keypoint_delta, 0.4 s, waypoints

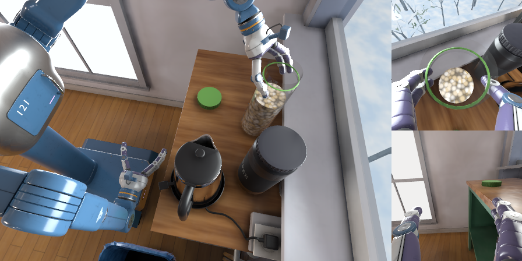R -186 709 283, 19 3 98, 98 0 -19, 126, tips 0 -76 146, 12 74 146, -12 74 147. L 220 454 389, 52 72 -45, -66 0 -75, 90, tips 0 55 146, 12 -53 147, -12 -52 147. Camera 722, 0 89 45, 100 0 0

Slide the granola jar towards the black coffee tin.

R499499500500501500500501500t500500500i500500500m500500500 L497503500512499511492498488t500467497i500528498m500526498
